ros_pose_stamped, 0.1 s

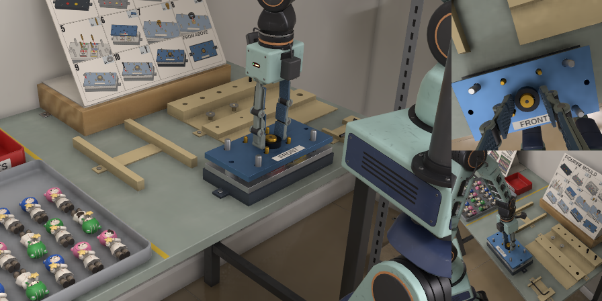R 336 149 885, 0 0 -100, 26 -97 0, 48. Base. Camera -579 741 1436, 77 -42 -48, -47 -88 2
pose: {position: {x: 0.3360, y: 0.1491, z: 0.8854}, orientation: {x: 0.992, y: 0.129, z: 0.002, w: 0.000}}
gripper: {position: 0.0477}
base: {forward: 0.0000, left: 0.0000, turn_left: 0.000}

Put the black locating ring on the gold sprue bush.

pose: {position: {x: 0.3361, y: 0.1491, z: 0.8852}, orientation: {x: 0.992, y: 0.129, z: 0.003, w: 0.000}}
gripper: {position: 0.0561}
base: {forward: 0.0000, left: -0.0001, turn_left: 0.000}
